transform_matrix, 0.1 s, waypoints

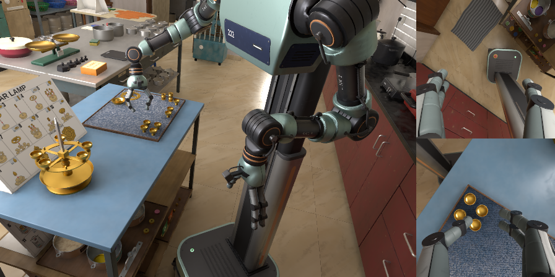R 300 -491 910, 1 34 -94, 100 -5 -1, 46, tips 0 -32 146, 12 31 147, -12 31 147. L 203 236 982, 0 0 -100, -1 -100 0, 126, tips 0 75 145, 12 -74 147, -12 -74 147. Base. Camera 571 646 1526, -41 -73 -55, -90 43 10
right matrix: 0.049 0.999 0.007 0.300 0.938 -0.049 0.342 -0.491 0.342 -0.010 -0.940 0.910; gripper: 0.046; thumb: 0.000 -0.032 0.146; index: 0.012 0.031 0.147; middle: -0.012 0.031 0.147
left matrix: 1.000 -0.007 0.005 0.203 -0.007 -1.000 0.002 0.236 0.005 -0.002 -1.000 0.982; gripper: 0.126; thumb: 0.000 0.075 0.145; index: 0.012 -0.074 0.147; middle: -0.012 -0.074 0.147
base: 0.000 0.000 0.000

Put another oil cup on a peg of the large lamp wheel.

right matrix: 0.025 1.000 -0.007 0.249 0.938 -0.021 0.345 -0.530 0.345 -0.015 -0.939 0.901; gripper: 0.045; middle: -0.012 0.031 0.146
left matrix: 1.000 0.002 -0.001 0.203 0.002 -1.000 0.001 0.236 -0.001 -0.001 -1.000 0.982
